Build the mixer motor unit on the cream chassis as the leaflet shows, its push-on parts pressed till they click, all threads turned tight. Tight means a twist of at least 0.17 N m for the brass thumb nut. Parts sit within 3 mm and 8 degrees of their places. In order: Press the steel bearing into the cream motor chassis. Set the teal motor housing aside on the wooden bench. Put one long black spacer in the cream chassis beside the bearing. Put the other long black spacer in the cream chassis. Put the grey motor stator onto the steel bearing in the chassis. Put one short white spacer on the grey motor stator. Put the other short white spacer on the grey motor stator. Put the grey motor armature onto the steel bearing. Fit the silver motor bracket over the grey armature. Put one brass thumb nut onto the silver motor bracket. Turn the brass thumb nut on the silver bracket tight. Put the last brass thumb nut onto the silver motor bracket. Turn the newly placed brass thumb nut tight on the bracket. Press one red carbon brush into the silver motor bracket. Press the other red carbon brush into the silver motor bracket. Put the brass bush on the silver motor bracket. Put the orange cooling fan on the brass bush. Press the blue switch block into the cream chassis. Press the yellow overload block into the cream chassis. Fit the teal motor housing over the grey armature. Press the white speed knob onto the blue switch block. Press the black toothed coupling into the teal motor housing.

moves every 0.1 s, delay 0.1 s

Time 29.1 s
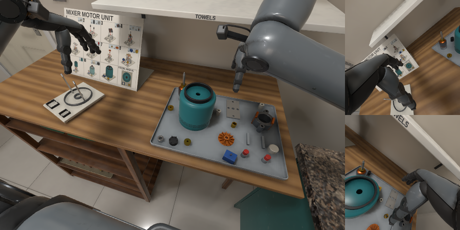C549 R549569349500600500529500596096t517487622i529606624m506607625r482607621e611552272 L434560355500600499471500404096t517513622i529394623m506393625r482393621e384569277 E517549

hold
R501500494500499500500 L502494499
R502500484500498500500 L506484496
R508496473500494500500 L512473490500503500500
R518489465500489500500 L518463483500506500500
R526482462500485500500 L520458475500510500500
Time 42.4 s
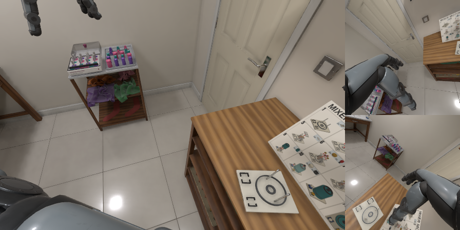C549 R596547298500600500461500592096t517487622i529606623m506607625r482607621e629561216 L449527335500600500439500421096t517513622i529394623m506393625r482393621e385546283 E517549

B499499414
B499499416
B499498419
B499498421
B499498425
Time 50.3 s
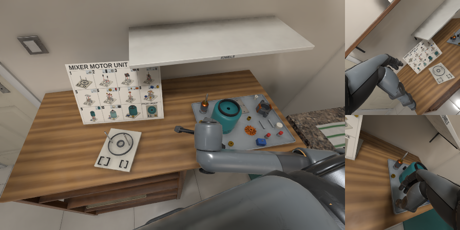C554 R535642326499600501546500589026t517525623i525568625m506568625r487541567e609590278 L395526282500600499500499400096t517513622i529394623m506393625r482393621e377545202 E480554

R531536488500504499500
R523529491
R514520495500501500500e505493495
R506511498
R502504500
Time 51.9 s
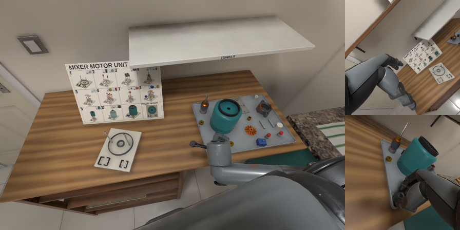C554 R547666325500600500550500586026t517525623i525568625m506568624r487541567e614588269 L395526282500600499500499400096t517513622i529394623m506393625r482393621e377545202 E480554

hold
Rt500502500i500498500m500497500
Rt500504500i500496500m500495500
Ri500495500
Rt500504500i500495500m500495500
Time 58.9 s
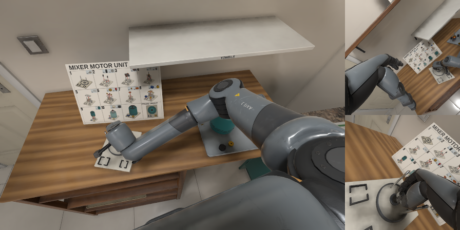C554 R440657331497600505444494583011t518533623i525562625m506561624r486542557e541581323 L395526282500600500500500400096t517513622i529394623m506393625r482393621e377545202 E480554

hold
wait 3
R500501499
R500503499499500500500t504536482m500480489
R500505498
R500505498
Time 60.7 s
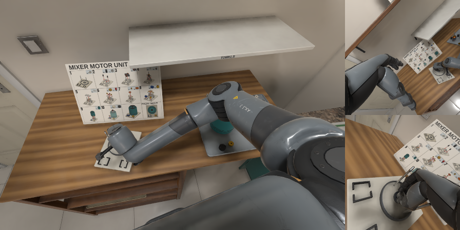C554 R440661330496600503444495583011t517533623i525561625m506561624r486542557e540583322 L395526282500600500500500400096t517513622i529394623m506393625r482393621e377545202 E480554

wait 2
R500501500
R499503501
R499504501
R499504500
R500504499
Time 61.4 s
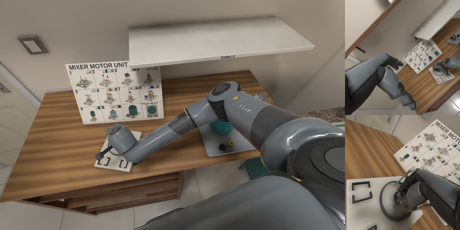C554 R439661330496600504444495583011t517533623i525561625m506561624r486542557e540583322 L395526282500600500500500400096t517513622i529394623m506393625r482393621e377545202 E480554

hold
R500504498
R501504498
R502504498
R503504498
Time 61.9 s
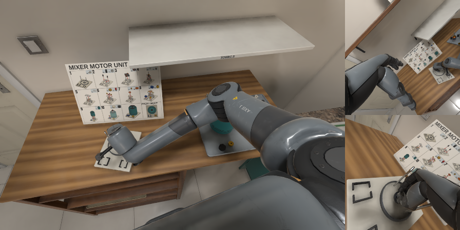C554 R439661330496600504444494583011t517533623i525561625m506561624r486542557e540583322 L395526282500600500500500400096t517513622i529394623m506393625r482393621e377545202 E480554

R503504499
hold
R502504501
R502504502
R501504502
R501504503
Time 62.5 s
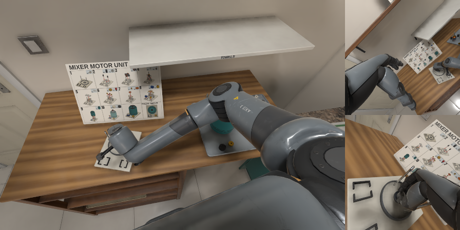C554 R440661330495600504444494583011t517533623i525561625m506561624r486542557e541583322 L395526282500600500500500400096t517513622i529394623m506393625r482393621e377545203 E480554

R500504502
R500504501
hold
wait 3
R500504502
R499503503
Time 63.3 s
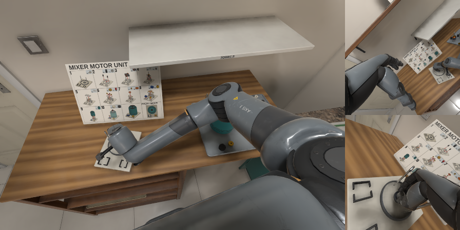C554 R439661330496600504444494583011t517533623i525561624m506561624r486542557e540583322 L395526282500600500500500400096t517513622i529394623m506393625r482393621e377545203 E480554

R498504503
R498504502
R498503500
hold
R499503499
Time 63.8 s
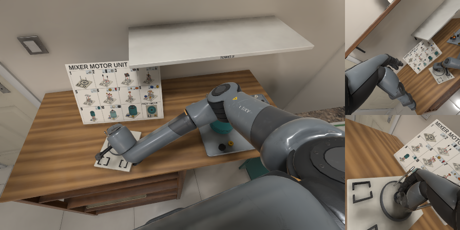C554 R439661330496600504444495583011t516532623i525560624m506560624r486542557e539583322 L395526282500600500500500400096t517513622i529394623m506393625r482393621e376545203 E480554

R500504498
R500503497
R501503497
R502504498
R503504498
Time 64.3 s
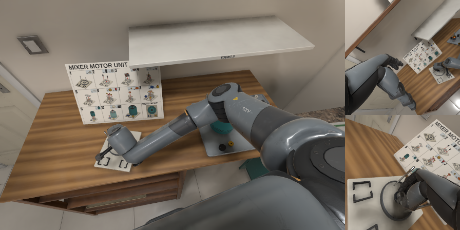C554 R439661329496600504444494583011t516532623i525560624m506560624r486542557e540583322 L395526282500600499500499400096t517513622i529394623m506393625r482393621e377545202 E480554

R503503499
R503504500
R503504501
hold
R502503502
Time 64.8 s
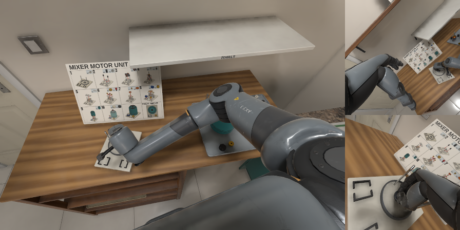C554 R440662330495600503444495583011t516533623i525560624m506560624r486542557e541584322 L395526282500600500500500400096t517513622i529394623m506393625r482393621e377545202 E480554

R501503503
R500503504
R499504504
R499504503
R500503501
R500503500
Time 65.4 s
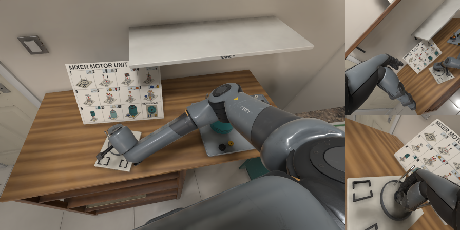C554 R439662330496600503444495583011t516532623i525560624m506560624r486542557e540584322 L395526282500600500500500400096t517513622i529394623m506393625r482393621e376545203 E480554

hold
hold
hold
R500500500t506535484i498480491m500482491
R500499501t505526490i499486494m500487494
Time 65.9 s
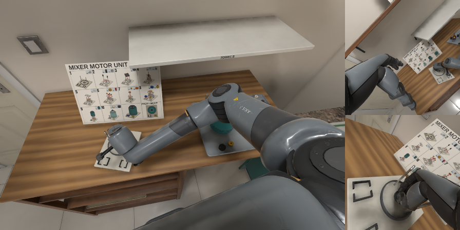C554 R439662330496600503444495583011t516532623i525560624m506560624r486542557e540584322 L395526282500600500500500400096t517513622i529394623m506393625r482393621e377545203 E480554

Rt501509497i500495498m500495498
Rt499500500i500501500m500501500
Rt499499500i500501500
Rt500499500i500502500m500502500
Rt500499500i500502500m500502500
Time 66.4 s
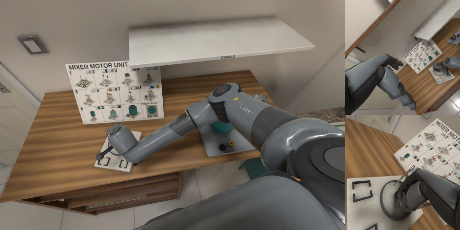C554 R440661330496600503444495583016t516529623i525562625m506562625r486542557e541584322 L395526282500600500500500400096t517513622i529394623m506393625r482393621e377545202 E480554

R500500500t500495500i501506500m500506500r500499501
Rt500495500m500506500r500499505
Rm500504500r500498506
Rt501499500r500498506
R500499500r500499505
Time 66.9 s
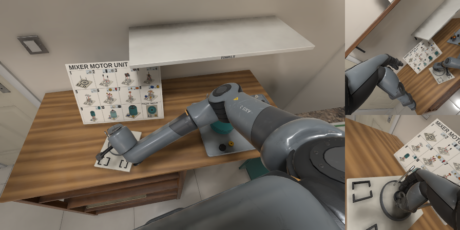C554 R440661330496600503444495583027t516524623i525568624m506568625r487541562e541584322 L395526282500600500500500400096t517513622i529394623m506393625r482393621e377545202 E480554

R500494500r500500504
R500488501t500501500
R497488505
R494492510
R493497512
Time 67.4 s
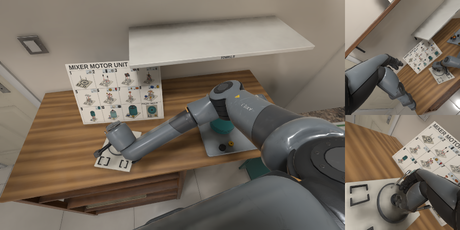C554 R439657331496600503444495583026t517525623i525568624m506568625r487540566e541582323 L395526282500600500500500400096t517513622i529394623m506393625r482393621e377545202 E480554

R494499511t500498500i500502500m500502500
R496500507
hold
hold
hold
hold
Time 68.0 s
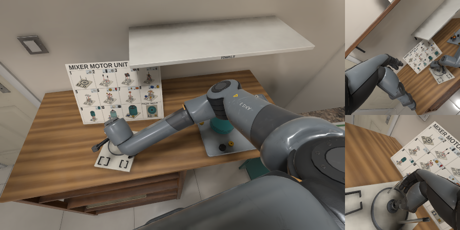C554 R437657335496600503444495583030t517523623i526570625m506570625r487540567e539581323 L395526282500600500500500400096t517513622i529394623m506393625r482393621e377545202 E480554

hold
R501500500
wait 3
R500502500
R500504500
R500505500
R500505500e498499500
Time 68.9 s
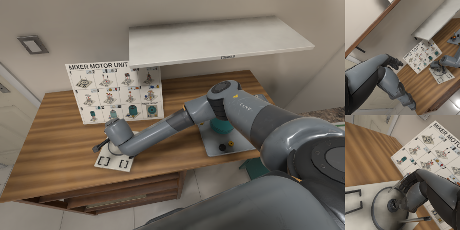C554 R437658335496600503444495583030t517523623i526570625m506570625r487540567e539582322 L395526282500600500500500400096t517513622i529394623m506393625r482393621e377545202 E480554

R501507499t500501500
R500508499
R500510499t502500501
R499511500
R500512500
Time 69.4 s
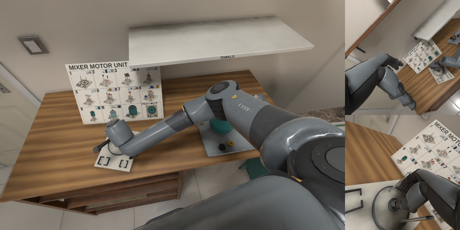C554 R436659335496600503444495583030t515524623i526570624m506570625r487540567e538582323 L395526282500600500500500400096t517513622i529394623m506393625r482393621e376545203 E480554

R500515500t504500501
R500517500
R501519501t505500501
R501522501t506500501
R498502503500500500500t507500501
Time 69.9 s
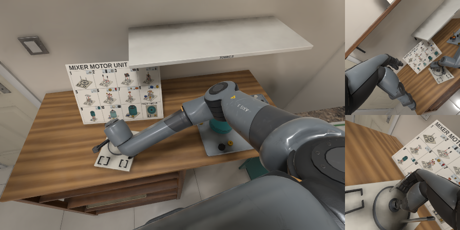C554 R435659336497600503444495582029t513524623i526570625m506570625r487540567e536582323 L395526283499600500500500400096t517513622i529394623m506393625r482393621e376545204 E480554

Rt508499501
hold
hold
hold
Rt502500500
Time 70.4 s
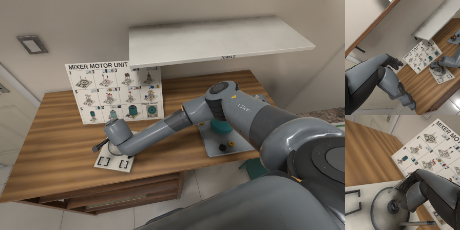C554 R436659335497600503444496582030t519524624i526570624m506570625r487540567e538582322 L395526282500600499500499400096t517513622i529394623m506393625r482393621e377545202 E480554

R499500498
R498496499t501498500
R499494499t500498500
Rt500498500
R500497498t499500500
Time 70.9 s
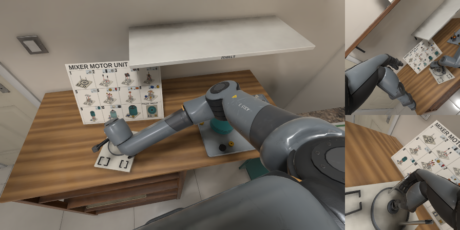C554 R436658335497600503444495582030t519523624i526570625m506570625r487540567e538582322 L395526282500600499500499400096t517513622i529394623m506393625r482393621e377545202 E480554

Rt498500500
Rt498501500
R500501501499500499500
R502501500498500498500
R503500498497500498500
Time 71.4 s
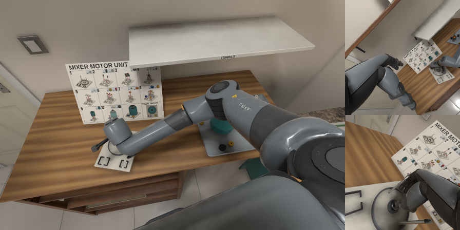C554 R436658335497600502444497583030t517524624i526570625m506570625r487540567e538582322 L395526282500600499500499400096t517513622i529394623m506393625r482393621e377545202 E480554

R503501498497500499500
R502501499498500499500
R502501500
hold
hold
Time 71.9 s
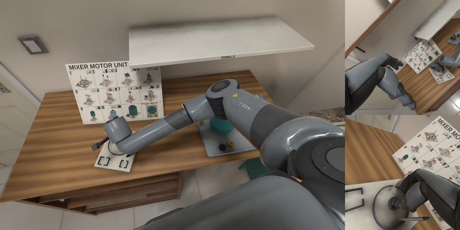C554 R437658334499600499444501583030t517524624i526570625m506570625r487540567e538581323 L395526282500600500500500400096t517513622i529394623m506393625r482393621e377545202 E480554

hold
R500501500
R500503500
R500505499
R500505499e498499500
R501507500
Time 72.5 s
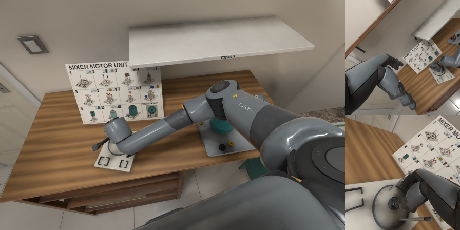C554 R437659334499600499444501583030t517524624i526570624m506570625r487540567e538582322 L395526282500600500500500400096t517513622i529394623m506393625r482393621e377545202 E480554

R500508500
R501510500
R501512500 L499501502
R501514501
R502516501
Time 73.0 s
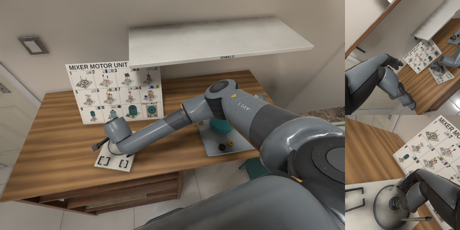C554 R436660335499600498443501582030t516524623i526570624m506570625r487540567e537581323 L395526283500600500500500400096t517513622i529394623m506393625r482393621e376545203 E480554

R502518501
R498502502500500500500t502501500
Rt503501501
hold
Rt501500500
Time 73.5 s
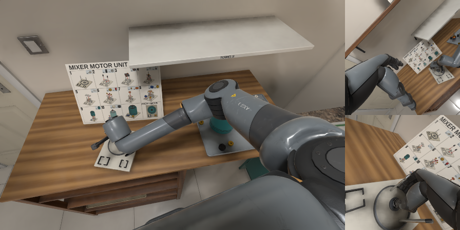C554 R436659335500600497443502582030t517523623i526570624m506570625r487540567e537581323 L395526282500600500500500400096t517513622i529394623m506393625r482393621e377545202 E480554

R502502499t501502500
hold
hold
R500498501
R500495501
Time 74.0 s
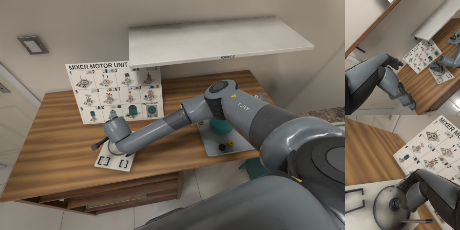C554 R436659335499600498443501582029t517524624i526570625m506570625r487540567e537581323 L395526282500600500500500400096t517513622i529394623m506393625r482393621e377545203 E480554

R500495501
Rt499499500
hold
R500499499
hold
